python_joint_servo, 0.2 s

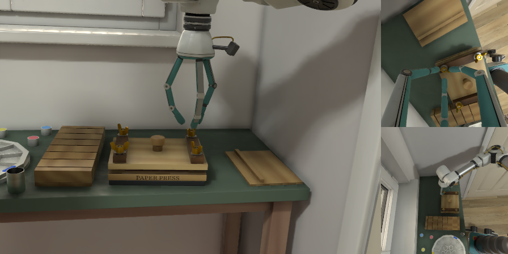R joints 37 63 -54 113 65 -87 -93, 481 -364 101, 0 0 -100, -72 69 0, 29, tips 0 -21 199, 18 10 199, -18 11 199. Torso joints 443. Base. Camera -451 -380 380, 95 2 -30, 4 -100 5
arm.servo_j([0.653, 1.104, -0.935, 1.980, 1.137, -1.516, -1.619])
arm.gripper.move(0.029)
arm.move_thumb(0.000, -0.021, 0.199)
arm.move_index(0.018, 0.010, 0.199)
arm.move_middle(-0.018, 0.011, 0.199)
torso.move(0.443)
base.move(0.000, 0.000, 0.000)

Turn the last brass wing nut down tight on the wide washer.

arm.servo_j([0.648, 1.095, -0.925, 1.955, 1.135, -1.514, -1.544])
arm.gripper.move(0.019)
arm.move_thumb(0.000, -0.015, 0.197)
arm.move_index(0.010, 0.005, 0.196)
arm.move_middle(-0.010, 0.006, 0.196)
